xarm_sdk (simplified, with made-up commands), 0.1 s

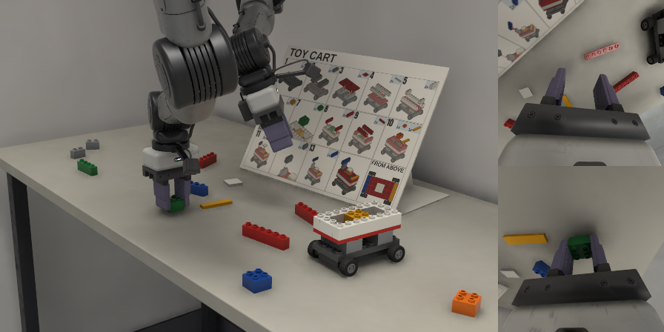R -26 99 22, 0 1 -100, -65 -76 0, 31. L 171 152 140, 39 6 -92, 17 -99 1, 48. Base. Camera 404 -1137 488, -21 93 -29, 97 22 0
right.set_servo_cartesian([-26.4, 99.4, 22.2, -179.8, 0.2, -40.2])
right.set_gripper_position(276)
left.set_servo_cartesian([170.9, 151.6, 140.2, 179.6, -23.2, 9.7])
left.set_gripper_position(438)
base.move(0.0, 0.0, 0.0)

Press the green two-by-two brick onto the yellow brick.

right.set_servo_cartesian([-17.8, 97.3, 47.2, -179.7, 0.1, -40.2])
right.set_gripper_position(0)
left.set_servo_cartesian([132.7, 197.2, 134.5, 180.0, -18.2, 23.1])
base.move(-0.1, 0.1, 0.0)
